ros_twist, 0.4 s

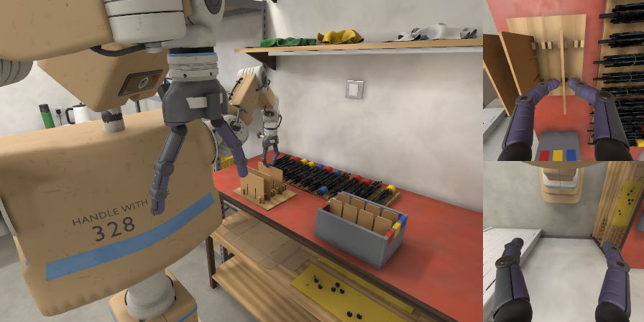R 282 34 1269, 0 0 -100, 0 100 0, 126, tips 0 -74 146, 0 74 147. L -201 710 943, -2 0 -100, 3 100 0, 12, tips 0 15 146, 0 -14 146. Base. Camera 577 -154 1447, -69 61 -39, 67 74 -4

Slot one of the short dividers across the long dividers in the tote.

right_twist: {linear: {x: 0.000, y: 0.000, z: 0.000}, angular: {x: 0.00, y: 0.00, z: 0.00}}
right_gripper: {position: 0.126}
right_thumb: {thumb_x: 0.000, thumb_y: 0.000, thumb_z: 0.000}
right_index: {index_x: 0.000, index_y: 0.000, index_z: 0.000}
left_twist: {linear: {x: 0.000, y: 0.000, z: -0.020}, angular: {x: 0.00, y: 0.00, z: 0.00}}
left_gripper: {position: 0.012}
left_thumb: {thumb_x: 0.000, thumb_y: 0.000, thumb_z: 0.000}
left_index: {index_x: 0.000, index_y: 0.000, index_z: 0.000}
cmd_vel: {linear: {x: 0.000, y: 0.000}, angular: {z: 0.000}}
